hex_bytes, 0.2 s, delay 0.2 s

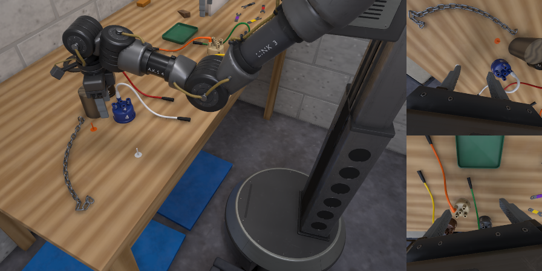R 13 558 1245, 0 100 0, 25 0 97, 110. L -272 568 652, 0 100 1, -16 -1 99, 60. Base. Camera 725, 0 73 69, 100 0 0

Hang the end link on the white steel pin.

80080080080080080000090D5E28747F87FD6209AC800800800
